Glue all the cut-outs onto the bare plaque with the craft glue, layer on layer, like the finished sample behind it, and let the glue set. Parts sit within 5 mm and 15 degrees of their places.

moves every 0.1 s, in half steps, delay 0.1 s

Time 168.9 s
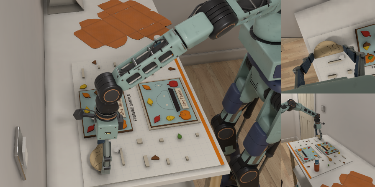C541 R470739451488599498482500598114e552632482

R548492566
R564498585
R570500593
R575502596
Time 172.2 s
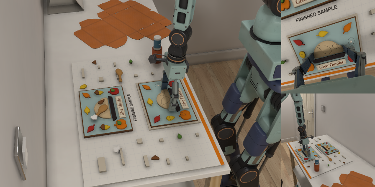C541 R525746527488599498483500598120e549590534

hold
hold
R500492500
R500482500
R500464500
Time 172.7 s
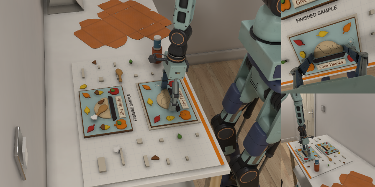C541 R525745527488599498483500598121e549589534

R496454501500504500500
R479460506499516498500
R456474512501530496460
R424488518500552494460
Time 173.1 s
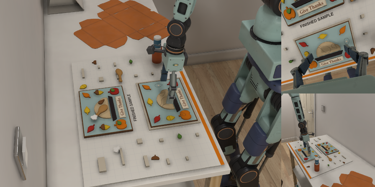C541 R522737528489599498491501600121e556583530

R401498524500570492460
R388502530497578490460
R382500531497582490460
R381500534496584493460
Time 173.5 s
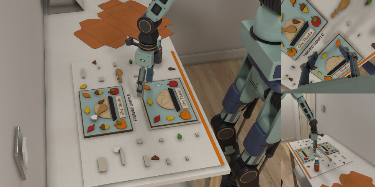C541 R501736534496600501543501591080e552591516

R380500532494584493460
R378500532493584496472
R378500532491586496500
R378500532491586498500
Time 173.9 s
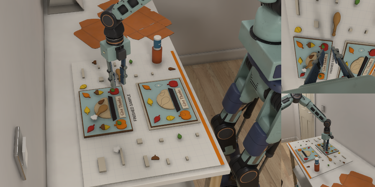C541 R474736541502600498588499547031e540610514

R378500532490584501500
R386500530490578503500
R398502529491570504500
R427506519493550506500
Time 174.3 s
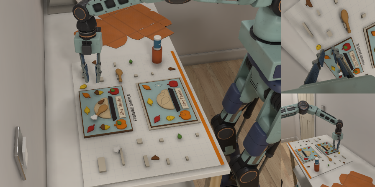C541 R450736547500600491599499489031e529632528

R456510512495530505500
R477514506497514503500
R490514503499506502500
R496510501
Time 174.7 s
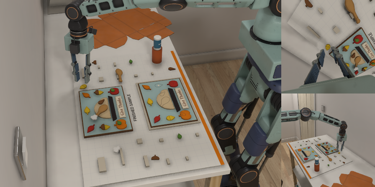C541 R442739550497599489595499469031e526644538

R498504499
hold
hold
hold
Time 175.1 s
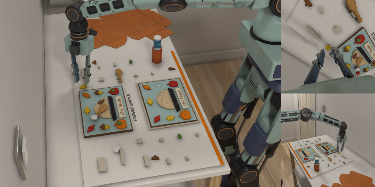C541 R442740550496599489595500469031e526645538

R502504501500508500500
R504512501500516500500
R504522501500520500500
R504530501500518500500
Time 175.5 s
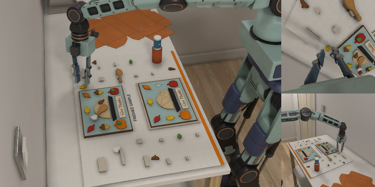C541 R442741550495599489592500462031e526644537

R503526503500512500500
R502516501
hold
hold
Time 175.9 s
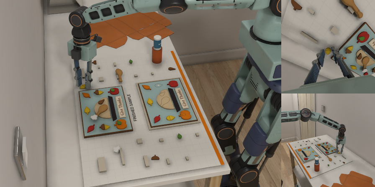C541 R443746550494599489589500455030e526645536

hold
hold
R500504500500500500485
hold
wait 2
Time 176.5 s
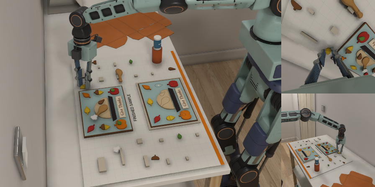C541 R443746550494599489589500455023e527645536

hold
R498502501500500500492
R498498501
R500490500
R502474499500498500500
